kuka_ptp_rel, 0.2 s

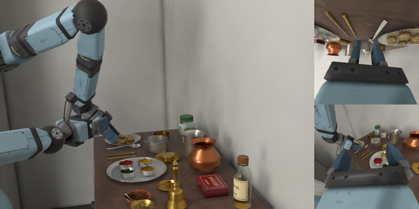R joints 72 -1 -98 86 -144 -11 -144, 451 307 196, -11 99 0, 99 11 0, 92. L joints 109 6 146 138 -13 -65 39, 330 532 60, 51 38 -77, -60 80 0, 30. Torso joints 276. Camera 1239 -443 507, -57 79 -24, 82 57 -4

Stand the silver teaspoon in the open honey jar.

R: PTP_REL {A1 -0.03, A2 0.11, A3 0.05, A4 0.11, A5 -0.01, A6 0.00, A7 -0.04}
L: PTP_REL {A1 -3.32, A2 1.75, A3 -0.82, A4 0.19, A5 -2.58, A6 -5.48, A7 -1.98}
L: GRIP(21.0)
